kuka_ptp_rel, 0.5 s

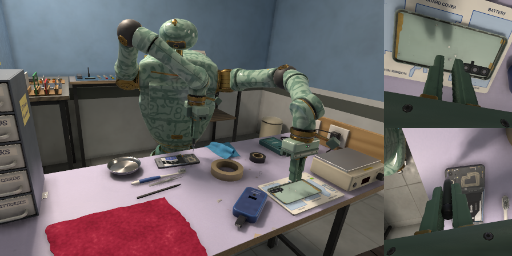R joints 150 -7 -122 98 -65 67 129, 452 58 92, 1 -1 -100, 93 38 0, 11. L joints 126 37 -124 61 -94 86 17, 691 351 53, 8 1 -100, 39 -92 2, 12. Torso joints 140. Base. Camera 1282 -34 419, -94 9 -34, 8 100 5

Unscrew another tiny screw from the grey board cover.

R: PTP_REL {A1 -4.54, A2 2.31, A3 4.54, A4 -0.56, A5 -8.04, A6 5.57, A7 -56.27}
R: GRIP(0.0)
